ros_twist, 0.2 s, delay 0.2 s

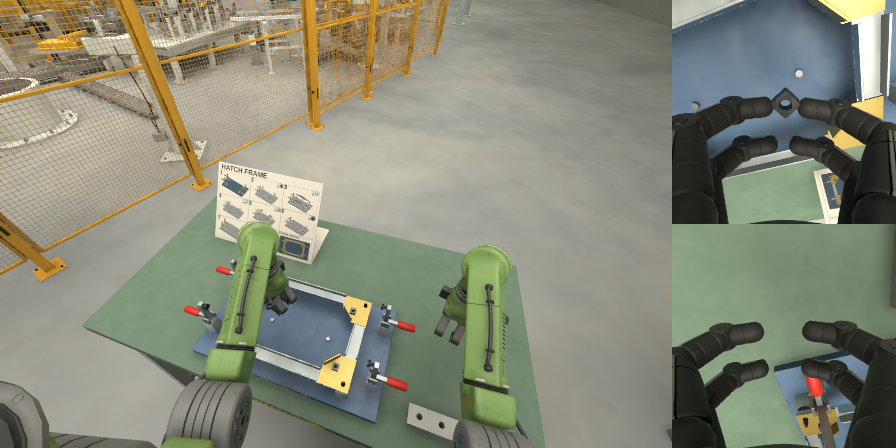R 449 -266 993, 0 0 -100, -87 50 0, 29, tips 18 -23 131, 18 22 130, -18 23 130, -18 -22 130. L 488 194 993, 0 1 -100, 56 83 1, 18, tips 19 18 130, 18 -16 131, -18 -13 129, -18 13 129. Base. Camera 108 3 1675, 71 5 -70, 6 -100 0

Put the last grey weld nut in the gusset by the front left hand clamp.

right_twist: {linear: {x: 0.000, y: 0.000, z: 0.000}, angular: {x: 0.00, y: 0.00, z: 0.00}}
right_gripper: {position: 0.029}
right_thumb: {thumb_x: 0.000, thumb_y: 0.000, thumb_z: 0.000}
right_index: {index_x: 0.000, index_y: 0.000, index_z: 0.000}
right_middle: {middle_x: 0.000, middle_y: 0.000, middle_z: 0.000}
right_ring: {ring_x: 0.000, ring_y: 0.000, ring_z: 0.000}
left_twist: {linear: {x: 0.000, y: 0.000, z: 0.000}, angular: {x: 0.00, y: 0.00, z: 0.00}}
left_gripper: {position: 0.003}
left_thumb: {thumb_x: 0.000, thumb_y: 0.000, thumb_z: 0.000}
left_index: {index_x: 0.000, index_y: 0.000, index_z: 0.000}
left_middle: {middle_x: 0.000, middle_y: 0.000, middle_z: 0.000}
left_ring: {ring_x: 0.000, ring_y: 0.000, ring_z: 0.000}
cmd_vel: {linear: {x: -0.105, y: -0.018}, angular: {z: 0.00}}
